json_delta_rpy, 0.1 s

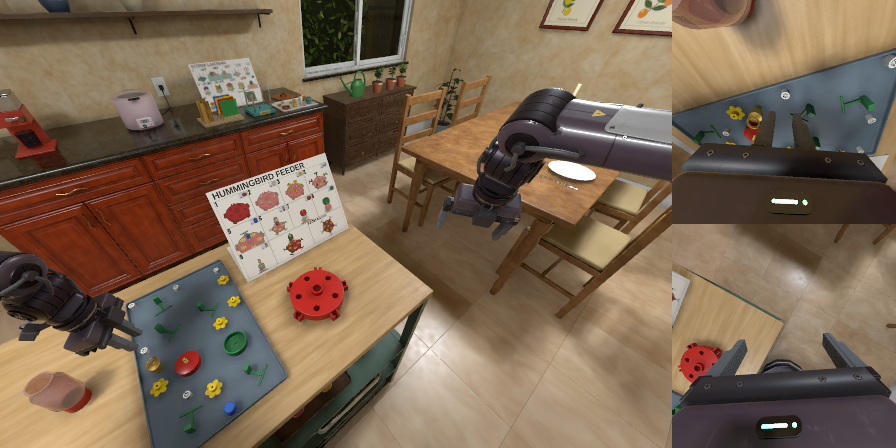R 549 -340 283, 27 -11 -96, -38 -92 0, 110. L 439 454 79, 5 -24 -97, 98 20 0, 24. Base. Camera 140 -5 680, 75 -5 -66, -7 -100 0

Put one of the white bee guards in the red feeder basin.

{"left": {"position": {"x": 0.0, "y": 0.6, "z": -0.2}, "grip": 0.21}}
